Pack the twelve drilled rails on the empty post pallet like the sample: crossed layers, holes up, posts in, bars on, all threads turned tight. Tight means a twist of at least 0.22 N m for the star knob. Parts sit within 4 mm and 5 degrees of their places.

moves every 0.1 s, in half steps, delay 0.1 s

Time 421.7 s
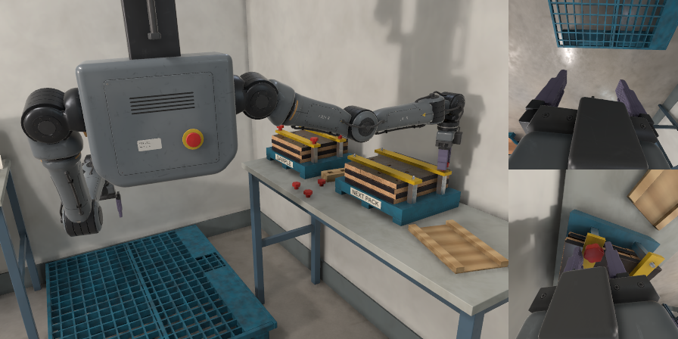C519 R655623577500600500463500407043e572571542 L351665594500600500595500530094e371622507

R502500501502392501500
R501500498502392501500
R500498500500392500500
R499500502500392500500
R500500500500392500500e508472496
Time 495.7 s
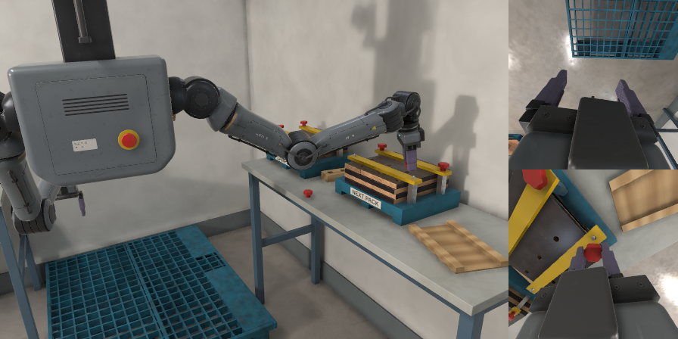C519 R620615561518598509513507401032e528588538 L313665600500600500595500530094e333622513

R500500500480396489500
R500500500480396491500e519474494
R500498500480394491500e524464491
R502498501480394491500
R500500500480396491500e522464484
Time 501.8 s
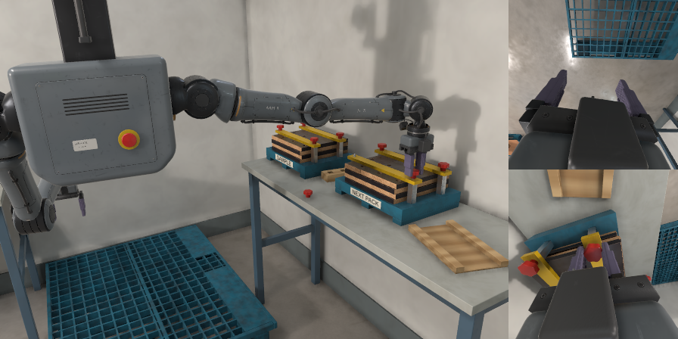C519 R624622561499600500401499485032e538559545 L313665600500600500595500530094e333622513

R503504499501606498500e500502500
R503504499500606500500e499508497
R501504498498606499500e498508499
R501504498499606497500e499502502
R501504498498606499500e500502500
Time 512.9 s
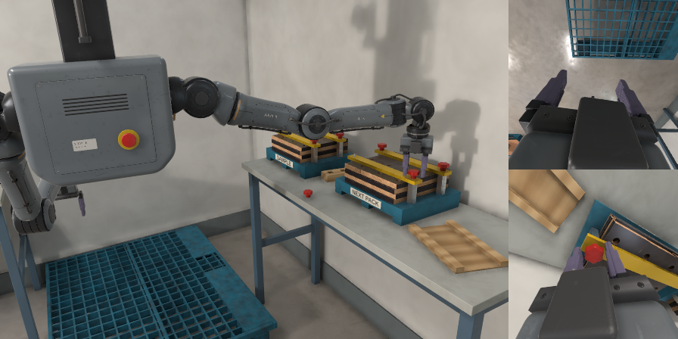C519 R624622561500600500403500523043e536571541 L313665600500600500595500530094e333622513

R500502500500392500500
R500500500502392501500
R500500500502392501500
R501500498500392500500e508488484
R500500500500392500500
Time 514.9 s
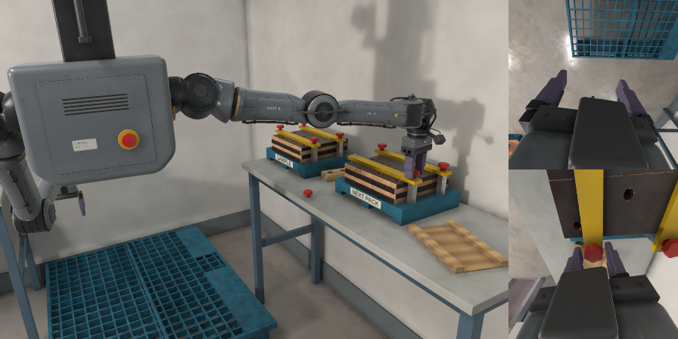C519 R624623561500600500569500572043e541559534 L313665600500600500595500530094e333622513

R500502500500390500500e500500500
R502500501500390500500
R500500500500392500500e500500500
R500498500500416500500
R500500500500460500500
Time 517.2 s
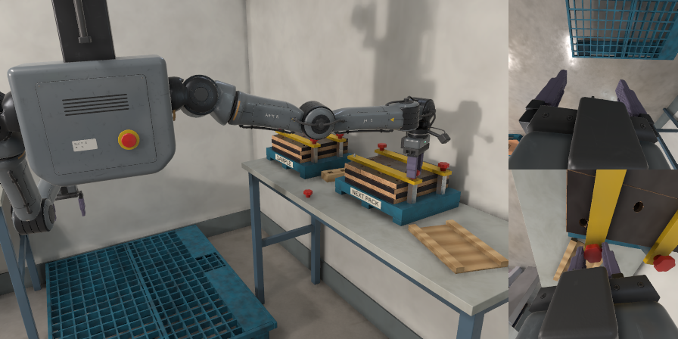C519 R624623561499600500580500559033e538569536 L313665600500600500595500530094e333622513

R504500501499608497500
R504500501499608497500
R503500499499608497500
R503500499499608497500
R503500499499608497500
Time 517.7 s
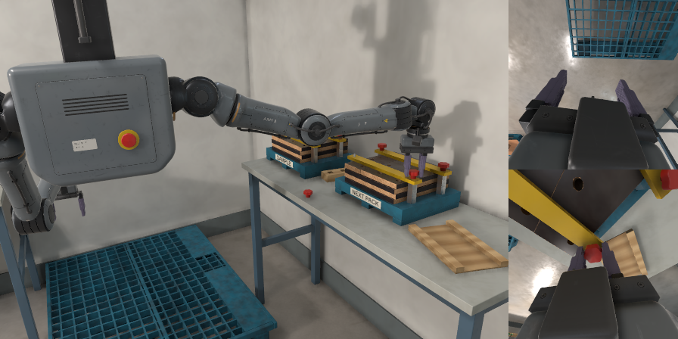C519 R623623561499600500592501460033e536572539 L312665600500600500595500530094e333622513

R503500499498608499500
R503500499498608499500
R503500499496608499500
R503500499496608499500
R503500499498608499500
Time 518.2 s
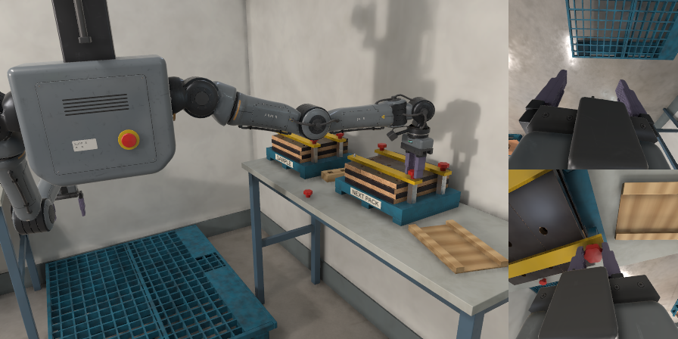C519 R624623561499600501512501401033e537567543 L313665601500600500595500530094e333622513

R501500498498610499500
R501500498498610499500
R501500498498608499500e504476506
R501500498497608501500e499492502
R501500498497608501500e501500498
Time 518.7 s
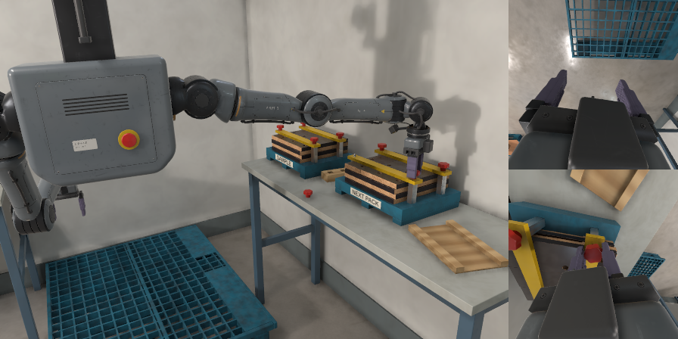C519 R624623561500600501420500440033e538560545 L313665601500600500595500530094e333622513

R499500497498608499500e499502502
R499500497498608499500e499498504
R498500499499610502500e503496499
R500500500499610502500e501500498
R500500500500610500500e500504500
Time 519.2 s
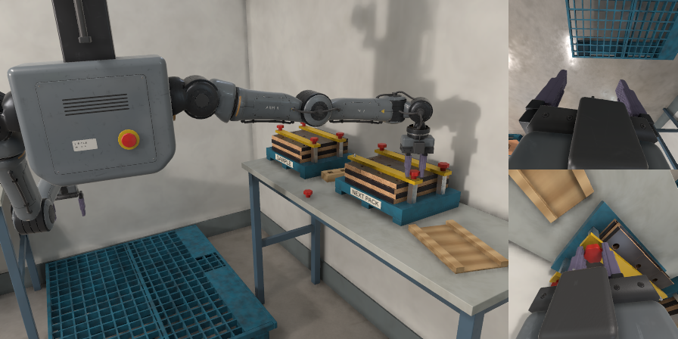C519 R624623561500600500408500539033e538560545 L313665600500600500595500530094e333622513

R498500499500610500500e499498502
R500500500500608500500e500498500
R500500500500608500500e500500500
R500500500500610500500e502494501
R502500501500586500500
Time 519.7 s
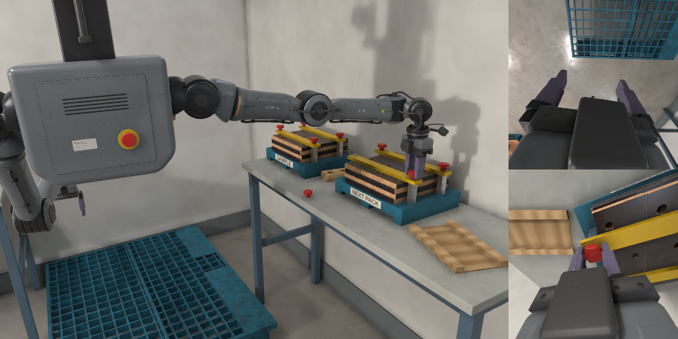C519 R624623561500600500488500599033e538559545 L313665600500600500595500530094e333622513

R502500501500540500500
hold
hold
R500500500501500498510
hold
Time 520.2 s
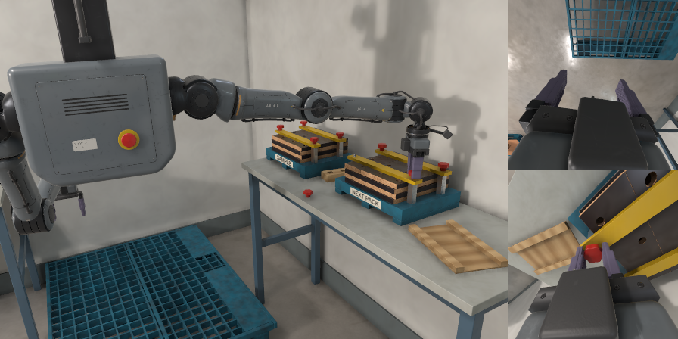C519 R624623561500600500506500600033e538558545 L313665600500600500595500530094e333622513

hold
R502500501
hold
hold
R500500500500492500500
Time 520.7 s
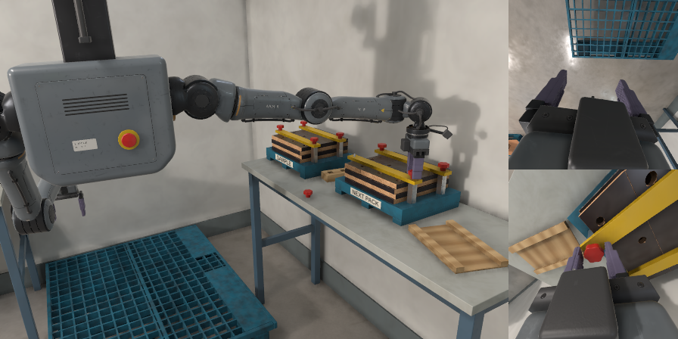C519 R624623561501600500506500600043e538558546 L313665600500600500595500530094e333622513

R500500500500454500500e496516499
R500500500500412500500
R500502500500394500500e495538490
R500502500500392500500
R498500499499392502500
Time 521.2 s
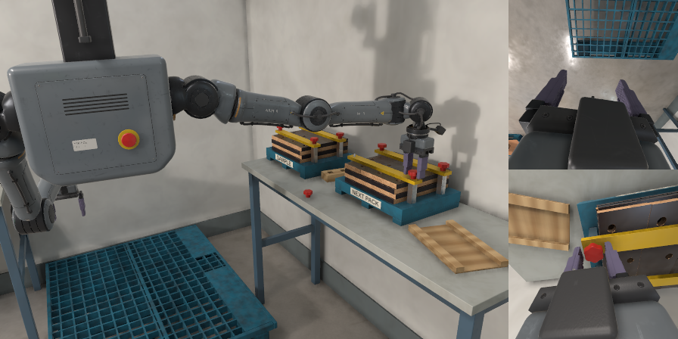C519 R624623561501600500435500576043e537566544 L313665600500600500595500530094e333622513

R500500500499390502500
R500500500502392501500
R500500500502392501500
R500500500500392500500
R500500500500392500500
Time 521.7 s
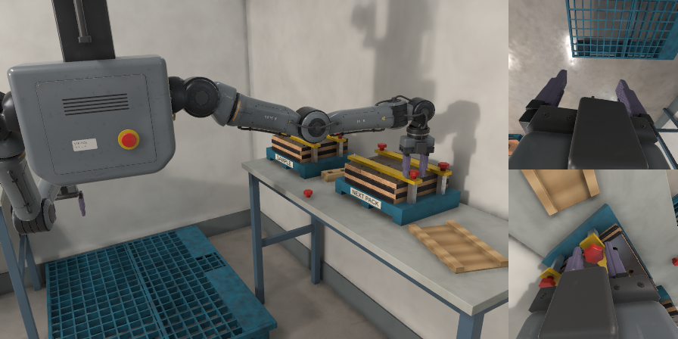C519 R624623561500600499402500481043e536572540 L313665600500600500595500530094e333622513

R500502500502392501500
R501500498502392501500
R501500498500392500500e510484484
R500500500500392500500
R500498500502392501500
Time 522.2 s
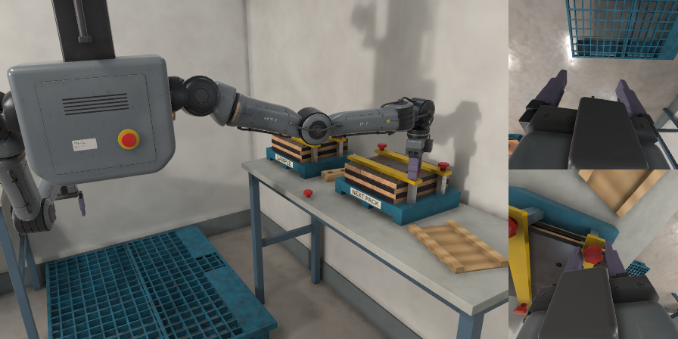C519 R624623560500600499467499406043e538570536 L313665600500600500595500530094e333622513

R500498500501392503500
R500500500500392500500
R499500502500392500500
R500502500500392500500
R500498500500392500500
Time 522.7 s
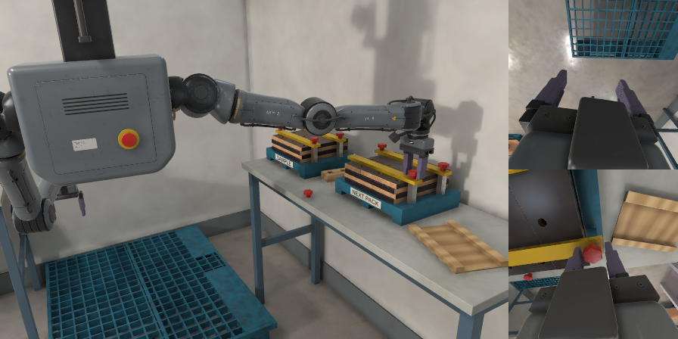C519 R624623561500600500565500424043e540562534 L313665600500600500595500530094e333622513

R500500500500390500500
R500500500500390500500
R500500500499392502500e499502502
R500500500500392500500
R500500500500390500500e500504500
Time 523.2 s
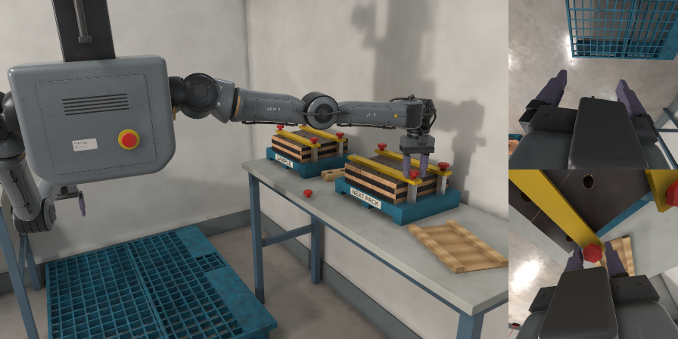C519 R624623561500600500598500518043e541560534 L313665600500600500595500530094e333622513

R501500498500390500500
R500500500500390500500e500500500
R500500500500390500500
R500500500500392500500e500500500
R502500501500392500500e497508501
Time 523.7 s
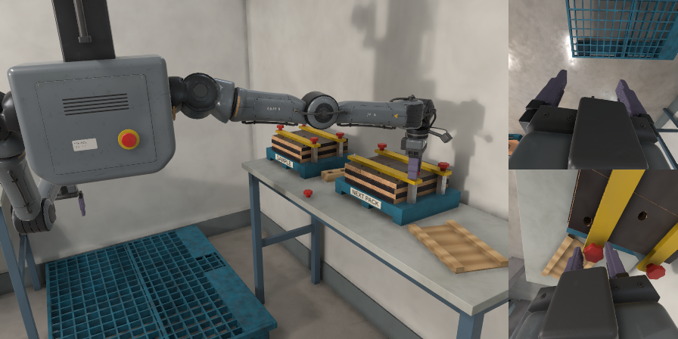C519 R624623561500600500533500594043e541559534 L313665600500600500595500530094e333622513

R500500500500390500500
R500500500500398500500
R500500500500438500500
R500500500500478500500
hold
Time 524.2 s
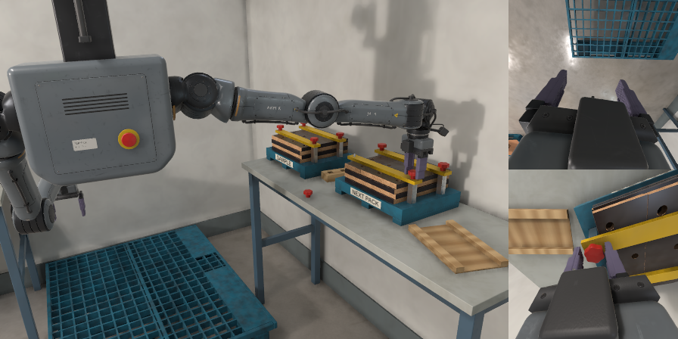C519 R624623561500600500464500593043e541558534 L313665600500600500595500530094e333622513

R500500500500500500480
hold
hold
hold
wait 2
R499500502500508500490
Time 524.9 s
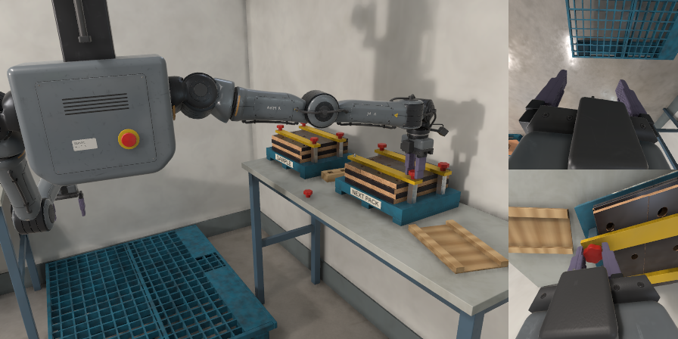C519 R624623561500600500464500593032e541558534 L313665600500600500595500530094e333622513

R501500503500546500490
R502500501500584500500
R500500500501602498500
R500500500501604498500
R502500501501604498500
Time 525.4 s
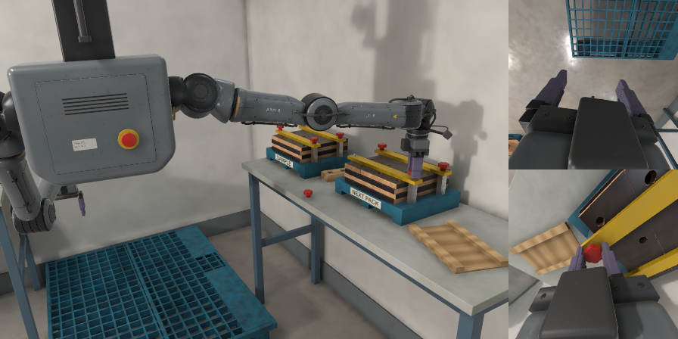C519 R624623561500600500527500596032e540563534 L313665600500600500595500530094e333622513

R502500501501604498500
R502500501501604498500
R504500501501606498500
R504500501501604498500
R502500501499604497500
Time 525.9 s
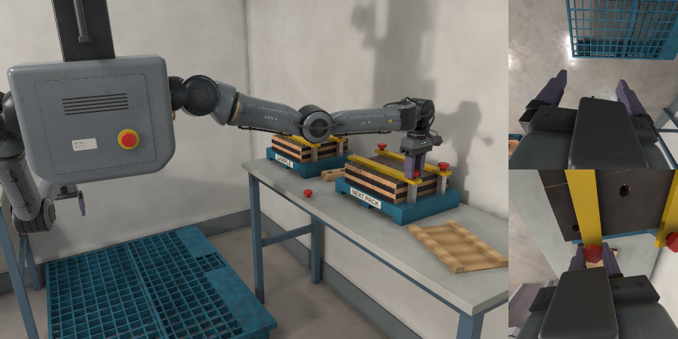C519 R624623561499600500596501529032e537571537 L312665600500600500595500530094e333622513

R503500499499604497500
R504500499499604497500
R504500499498604499500
R503500499498604499500
R503500499499604497500
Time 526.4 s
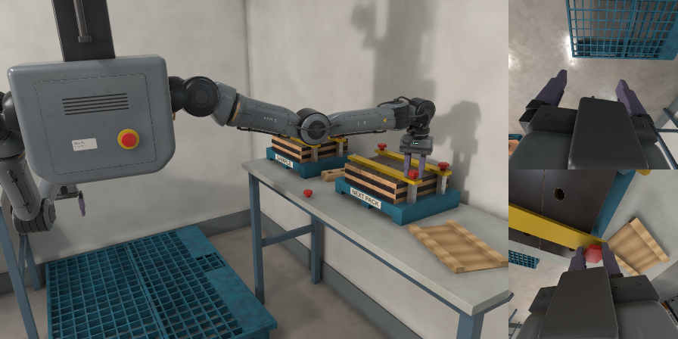C519 R624623561499600500576501435032e536571540 L312665600500600500595500530094e333622513

R503500499499604497500
R503500499498602499500
R503500499496602499500
R501500498496604499500
R501500498498604499500
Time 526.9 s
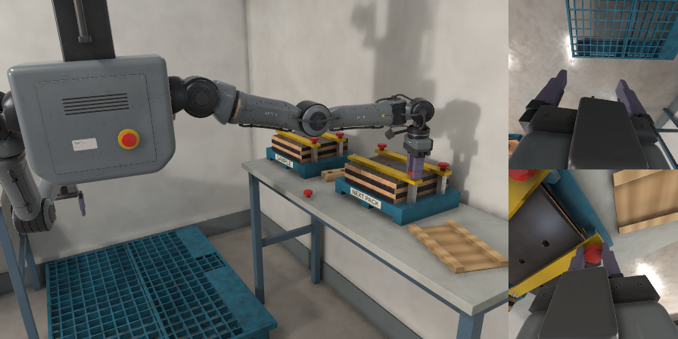C519 R624623561500600501486501401032e537564544 L313665601500600500595500530094e333622513

R501500498498604499500e506468508
R501500498497604501500e501488503
R499500497497604501500e500500500
R499500497500604500500e499498502
R498500499500604500500e499496504
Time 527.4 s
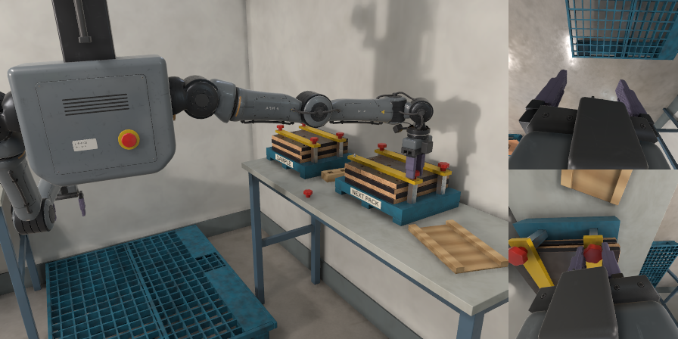C519 R624623561500600501409500458032e538560545 L313665600500600500595500530094e333622513

R500500500497606501500e497502501
R500500500499606502500e501500498
R498500499500604500500e502496501
R498500499500604500500e500502500
R500500500500604500500e500500500
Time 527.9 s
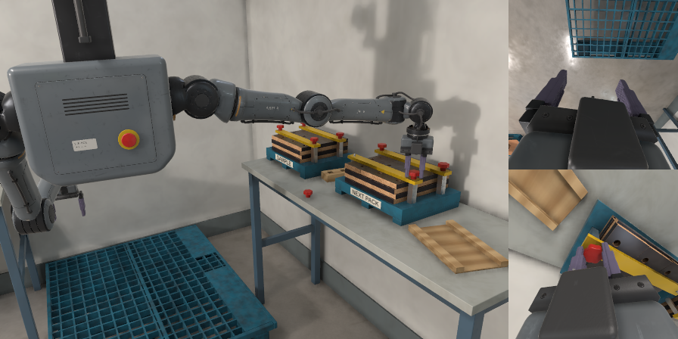C519 R624623561500600500416500554032e538560545 L313665600500600500595500530094e333622513

R500500500502606501500e503496499
R500500500502600501500
R500500500500562500500
R500500500500524500500
R501500498
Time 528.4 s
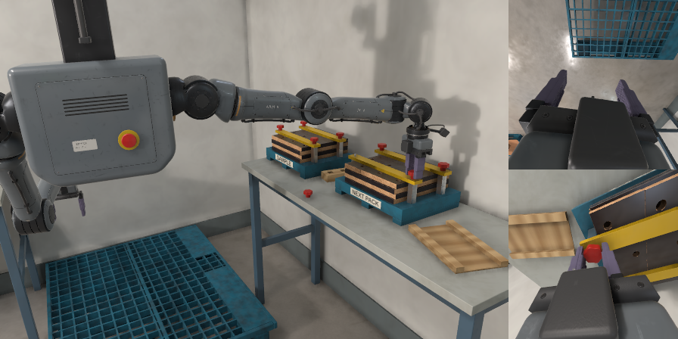C519 R624623561500600500476500597032e538558545 L313665600500600500595500530094e333622513

R501500498500504500500
hold
R500500500500502500516
hold
hold
hold
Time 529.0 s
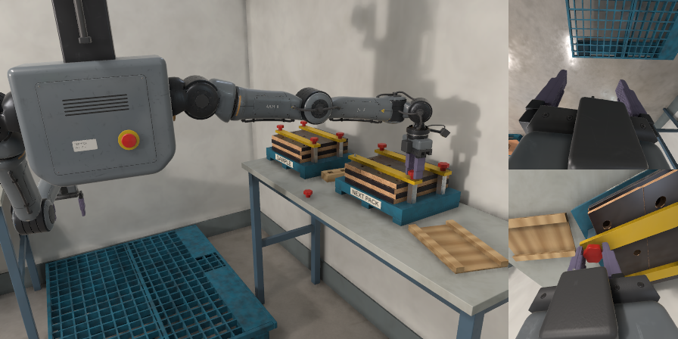C519 R624623561500600500477500597048e538558545 L313665600500600500595500530094e333622513

hold
hold
R500500500500494500500
R500500500500454500500
R500500500500412500500e496530494
R500500500500394500500
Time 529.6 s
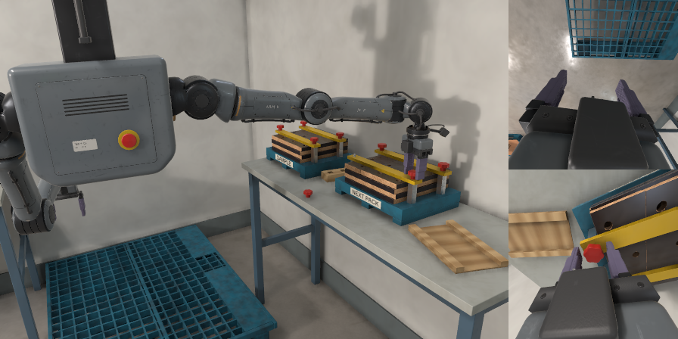C519 R624623561500600500454500589048e538561545 L313665600500600500595500530094e333622513

R499502497500392500500
R501502498500390500500
R500500500500398500500
R500490500502438501500
R499482502502480501500
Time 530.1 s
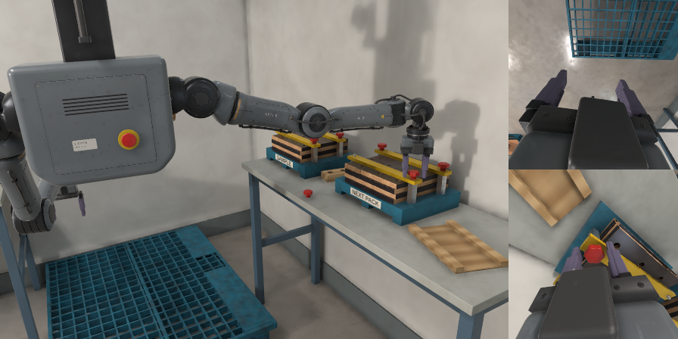C519 R624623561500600500401500512048e536569542 L313665600500600500595500530094e333622513

R492472510501494498500
R479468518502494494500
R458478532505488491500
R440488547506482487500
R426498562505478485500
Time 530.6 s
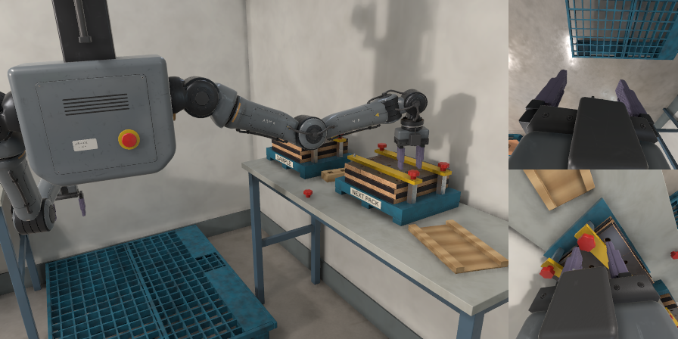C519 R617616566506600503400506501048e530585541 L313665600500600500595500530094e333622513

R418504569506476483500
R413506570507474485500e434580501
R413506570505474485500e435568504
R415506571503474486500
R413506570502474488500
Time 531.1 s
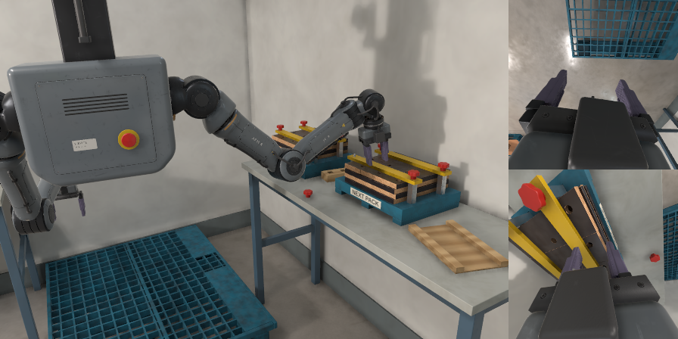C519 R594617584520597511405522478048e513605540 L313665600500600500595500530094e333622513

R413506570502476488500
R411506569499476489500
R412506567498476493500
R412504567497476495500
R413508566496476494500
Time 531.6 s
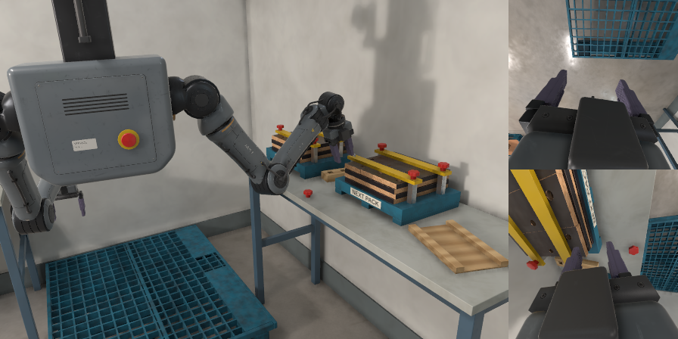C519 R570618603527595516416531456048e503613539 L313665600500600500595500530094e333622513

R416516560495476496500
R430534546494474500500
R441554531491472503500
R454574516487470508500
R465588505484468511500
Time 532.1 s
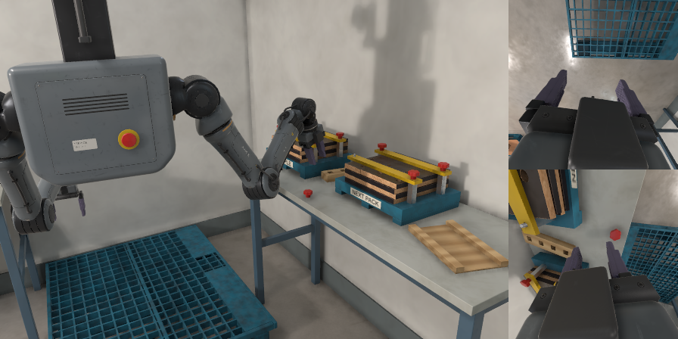C519 R550628616524596515430528434048e495617540 L313665600500600500595500530094e333622513

R471586499483470513500
R474574495485476514500
R482552496490484509500
R490532499494490506500
R496514499497494503500
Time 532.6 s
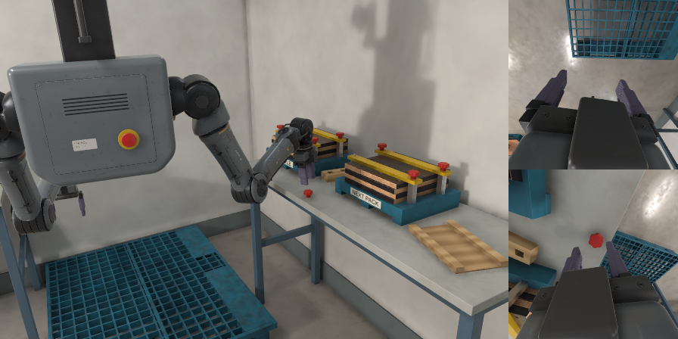C519 R543647615511599506445511417048e488620542 L313665600500600500595500530094e333622513

hold
R500500500
hold
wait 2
R500506500499500504500
R502512501498500506500
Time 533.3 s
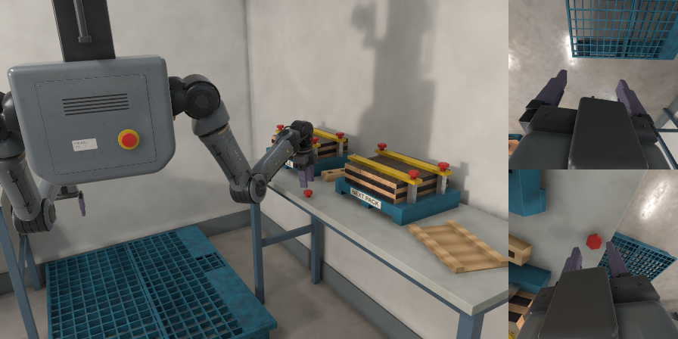C519 R543648615510599505446510416048e488620543 L313665600500600500595500530094e333622513

R502518501495500509500
R502522501494500511500
R502526501495500509500
R500530500496500507500
R500528500
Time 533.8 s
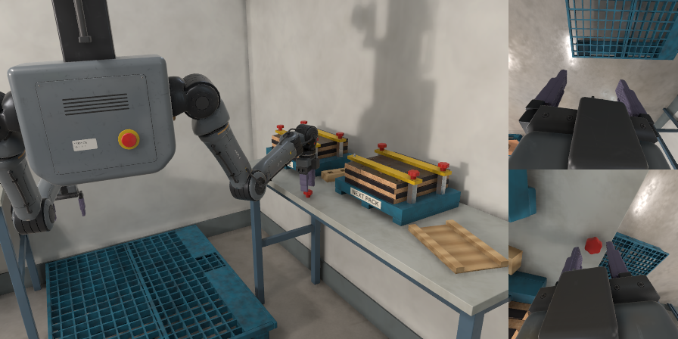C519 R543654615501600501446501416048e488618547 L313665600500600500595500530094e333622513

R500522500499502502500
R500514500
R500510500
hold
hold
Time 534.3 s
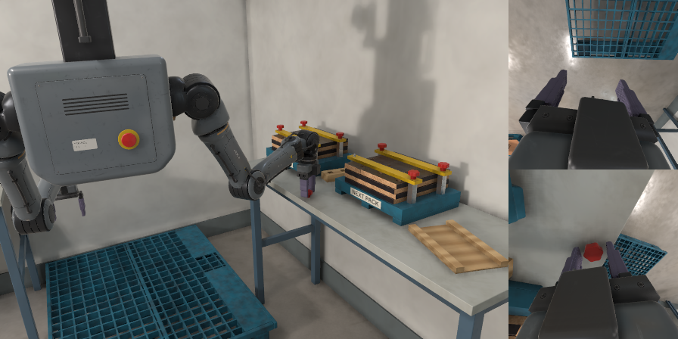C519 R543659615500600500445500417048e487618547 L313665600500600500595500530094e333622513

R500500500500498500475
hold
hold
hold
hold
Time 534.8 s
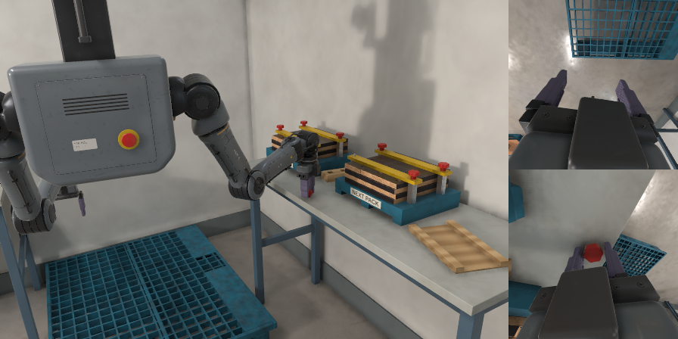C519 R543659615500600500446500416033e487618547 L313665600500600500595500530094e333622513

hold
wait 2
Re493502502
hold
R500494500501502498500
R500486500
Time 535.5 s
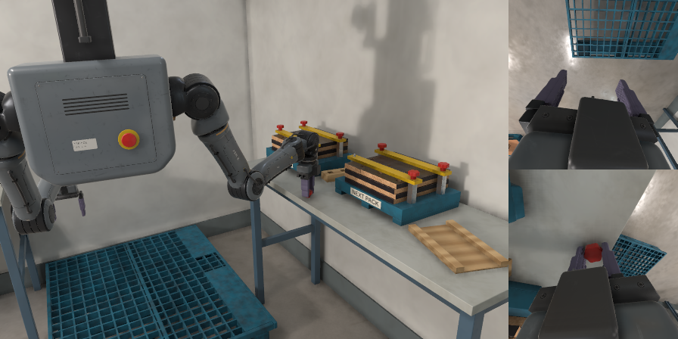C519 R543659615500600500445500416033e486619547 L313665600500600500595500530094e333622513

R504470499504498495500
R508450501508496490500
R512430502510496484500e502504488
R518412502511494479500
R525402502513492479500
